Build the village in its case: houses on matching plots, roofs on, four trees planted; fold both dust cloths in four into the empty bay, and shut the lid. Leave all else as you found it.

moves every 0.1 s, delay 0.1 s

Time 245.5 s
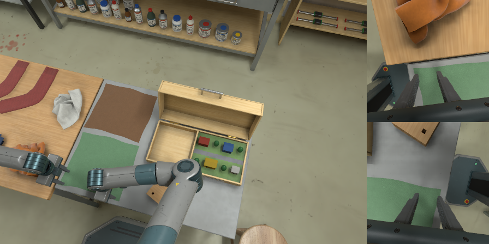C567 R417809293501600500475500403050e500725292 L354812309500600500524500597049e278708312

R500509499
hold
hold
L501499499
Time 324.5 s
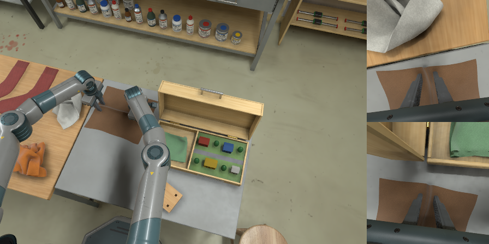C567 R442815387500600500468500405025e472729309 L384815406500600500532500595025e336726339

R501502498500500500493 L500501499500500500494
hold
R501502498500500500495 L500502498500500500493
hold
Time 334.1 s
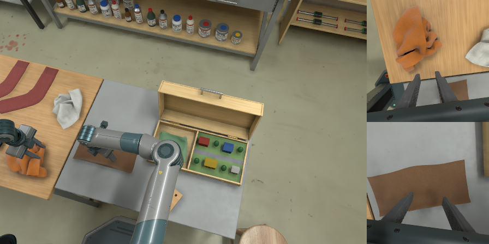C567 R403804336500600500588500452080e481721309 L331783332500600500524500597041e255707294

R491502510501482500500 L482489502
R493501508501485500500 L485491502
R495501506501488500500 L489493501
R496500504500492500500 L493495500
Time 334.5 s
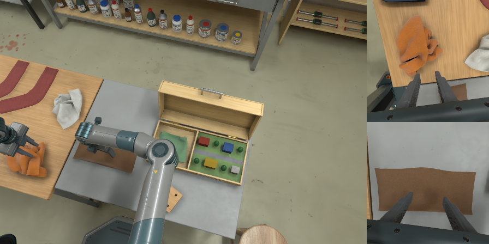C567 R400805339500600500595500468083e478721309 L326781333500600500524500597041e253706290

R498500502500495500500
hold
hold
hold
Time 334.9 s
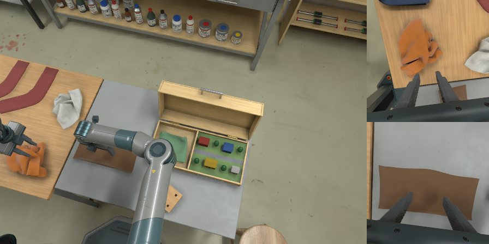C567 R399806340500600500597500476083e477721309 L324780333500600500524500597044e252706289

hold
L500499499
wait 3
R501502499
R501506500
R501511501
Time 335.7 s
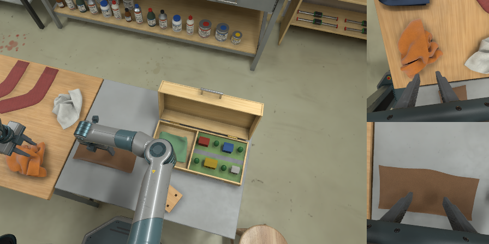C567 R399806340500600500597500476083e477722309 L324780333500600500524500597044e252706289

R501514501
R501515501
R502515501
R501512501
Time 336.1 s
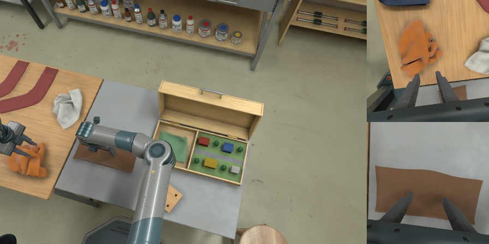C567 R399810341500600500597500476083e476724309 L324780333500600500524500597044e252706289

R501509500
R501505500
hold
hold
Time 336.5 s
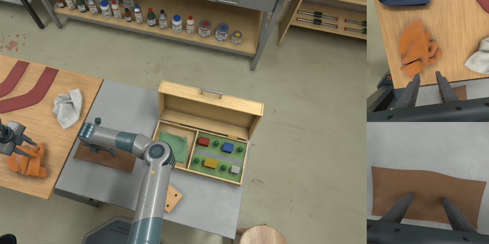C567 R399814341500600500597500476083e476726309 L324780333500600500524500597044e252706289

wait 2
R500500499
R500504499
R500507499
R501509499
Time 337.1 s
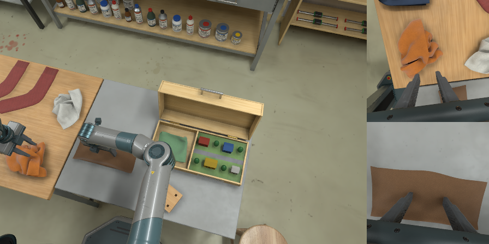C567 R399815341500600500597500476083e475727309 L324780333500600500524500597044e252706289

R501509499
R501509498
R501507498
R501506498
